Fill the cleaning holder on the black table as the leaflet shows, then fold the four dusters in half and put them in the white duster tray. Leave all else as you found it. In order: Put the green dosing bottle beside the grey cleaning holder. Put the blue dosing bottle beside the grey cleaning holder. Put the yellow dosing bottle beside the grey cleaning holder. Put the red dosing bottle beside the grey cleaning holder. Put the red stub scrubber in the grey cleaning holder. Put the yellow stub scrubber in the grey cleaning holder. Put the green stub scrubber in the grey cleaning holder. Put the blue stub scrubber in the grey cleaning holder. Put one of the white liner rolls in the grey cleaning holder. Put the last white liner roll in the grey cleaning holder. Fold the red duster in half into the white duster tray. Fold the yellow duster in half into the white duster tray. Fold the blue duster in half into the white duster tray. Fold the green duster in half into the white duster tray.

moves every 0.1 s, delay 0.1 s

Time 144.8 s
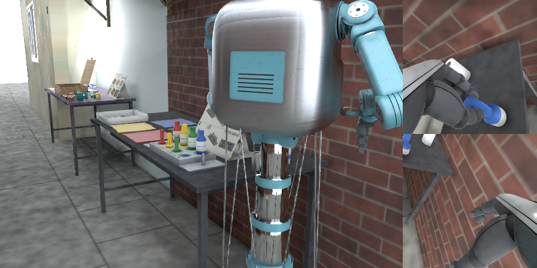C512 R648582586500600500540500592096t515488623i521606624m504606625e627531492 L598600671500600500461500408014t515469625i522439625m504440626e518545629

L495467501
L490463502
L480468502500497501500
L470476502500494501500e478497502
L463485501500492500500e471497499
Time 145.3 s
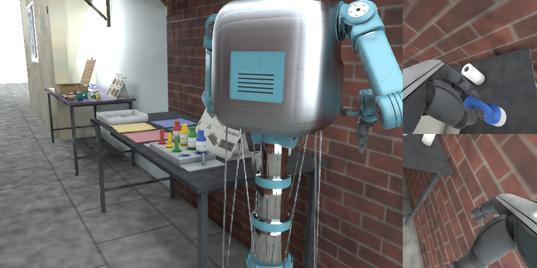C512 R648582586500600500540500592096t515488623i521606624m504606625e627531492 L592583672500600500464500407014t515469625i522439625m504440626e513544631

L459492501500492500500
L458496501500492501500t501490497
L459496501499492501500
L458496501499492501500
L458496501500493500500
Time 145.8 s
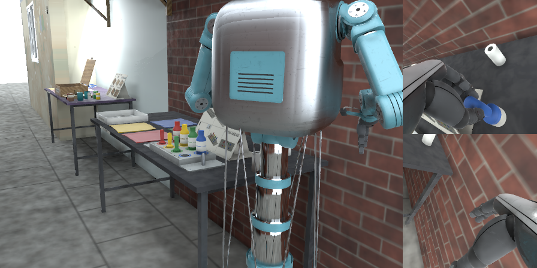C512 R648582586500600500540500592096t515488623i521606624m504606625e627531492 L570579672500600500478500402014t516469624i522438625m504440626e496542629

L458497499500492500500e465487493
L458497498500491501500
L458498498500491501500
L459499497500490500500
L459500496500490500500
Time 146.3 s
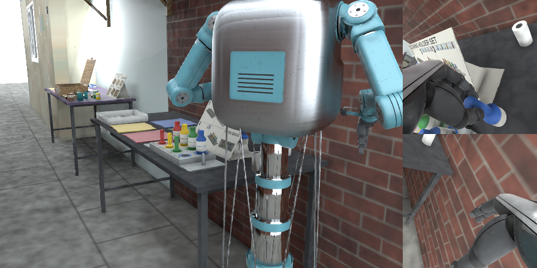C512 R648582586500600500540500592096t515488623i521606624m504606625e627531492 L547577671500600500494500400014t516469624i522438625m504440626e477535624

L458500496500490501500
L458500496500490501500
L458500495500490501500e472474487
L458500495500490501500
L458500496500490500500
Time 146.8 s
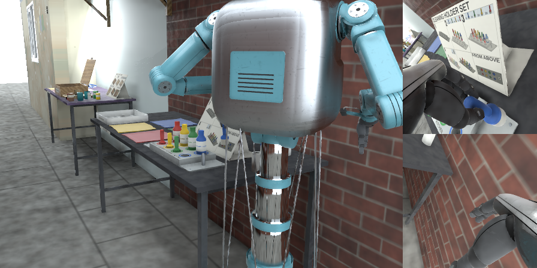C512 R648582585500600500540500592096t515488623i521606624m504606625e627531492 L524577669500600500513500401014t516469624i522438625m504440626e461523615

L458500499500490500500
L458501502501490501500
L459502507501491501500e487479488
L460503512500493501500e488479493
L462504517500494500500e492484497
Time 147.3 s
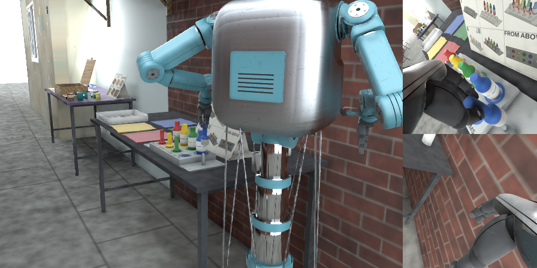C512 R648582585500600500540500592096t515488623i521606624m504606625e627531492 L501578670500600500530500405014t516469624i522438625m504440626e451509607

L463505520500494500500e497494493
L465508521500494501500e502504492
L468512519500494501500
L477518515
L487522510
